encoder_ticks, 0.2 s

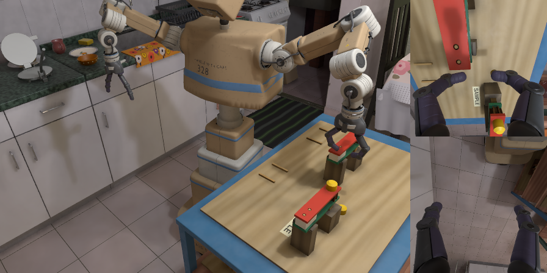R joints 136 40 -117 107 -84 32 61, 371 -311 1016, 0 0 -100, 0 100 0, 126, tips 0 -74 146, 0 74 147. L joints 2 124 -17 100 -69 30 -1, 245 594 962, -3 1 -100, 18 98 0, 39, tips 0 28 130, 0 -28 130. Torso joints 445. Base. Camera 1193 785 1630, -66 -52 -55, -59 81 -6
3598,2503,713,3266,1095,2412,2740,126,0,-74,146,0,74,147,2070,3456,1850,3181,1265,2392,2042,39,0,28,130,0,-28,130,445,0,0,2048

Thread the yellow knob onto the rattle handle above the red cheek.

3599,2504,713,3268,1094,2412,2740,126,0,-74,146,0,74,147,1877,3437,1952,3048,1325,2403,2028,39,0,28,130,0,-28,131,445,0,0,2048
